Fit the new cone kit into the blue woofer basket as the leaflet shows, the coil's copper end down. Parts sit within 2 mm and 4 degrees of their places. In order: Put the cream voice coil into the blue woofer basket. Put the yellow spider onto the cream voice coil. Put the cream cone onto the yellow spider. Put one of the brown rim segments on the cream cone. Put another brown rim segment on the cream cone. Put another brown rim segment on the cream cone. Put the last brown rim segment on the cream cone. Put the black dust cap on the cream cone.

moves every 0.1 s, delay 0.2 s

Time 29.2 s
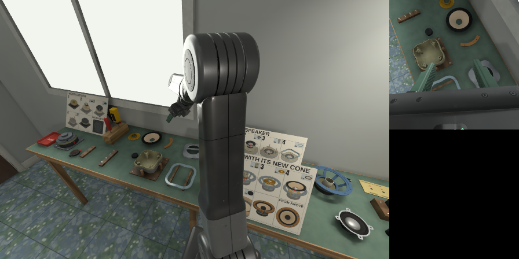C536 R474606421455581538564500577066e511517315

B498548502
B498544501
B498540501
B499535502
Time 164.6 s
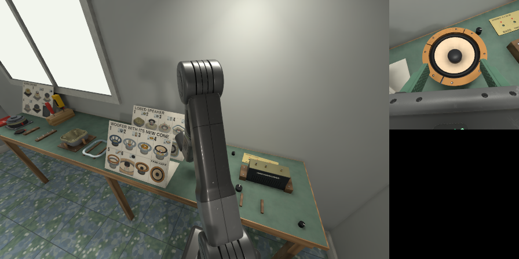C536 R519652417548567557577500436090e505532344

hold
hold
hold
hold
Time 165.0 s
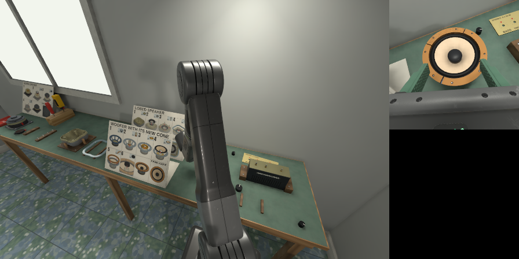C536 R519652417548567557577500436090e505532344

hold
hold
hold
hold
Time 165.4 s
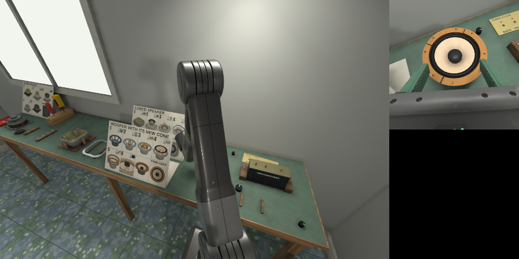C536 R519652417548567557577500436090e505532344

done
